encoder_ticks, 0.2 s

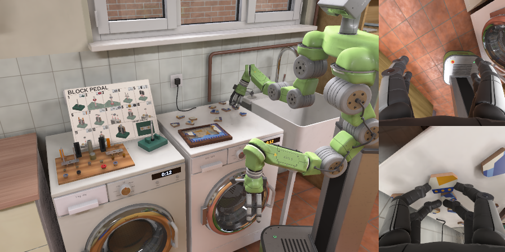R joints 66 10 62 32 162 118 -17, 383 -652 882, 39 3 -92, -8 100 0, 42, tips 19 -27 146, 18 31 146, -18 9 141, -18 -8 141. L joints 11 -36 62 85 57 -144 136, 381 256 811, 0 0 -100, 0 -100 0, 126, tips 18 74 147, 18 -74 147, -18 -74 147, -18 74 147. Torso joints 673. Base. Camera 567 1179 1603, 5 -90 -43, -100 -5 -1
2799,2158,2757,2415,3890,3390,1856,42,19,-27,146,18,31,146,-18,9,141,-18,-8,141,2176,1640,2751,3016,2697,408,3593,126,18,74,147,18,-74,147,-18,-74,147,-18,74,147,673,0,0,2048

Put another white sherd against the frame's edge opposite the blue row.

2760,2088,2818,2479,3860,3412,1958,27,19,-17,144,18,16,143,-18,16,144,-18,-16,144,2178,1641,2750,3016,2698,408,3591,126,18,74,147,18,-74,147,-18,-74,147,-18,74,147,673,0,0,2048
